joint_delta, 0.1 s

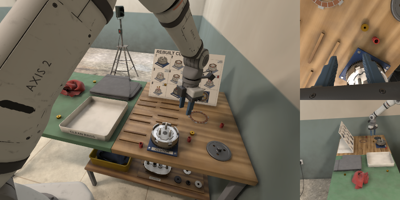R joints 48 39 92 0 49 23, 450 -438 955, 0 0 -100, -95 -31 0, 43. Torso joints 535. Base. Camera -28 -242 1333, 82 -7 -57, -7 -100 3

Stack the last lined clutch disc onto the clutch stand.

R505566374502555474500
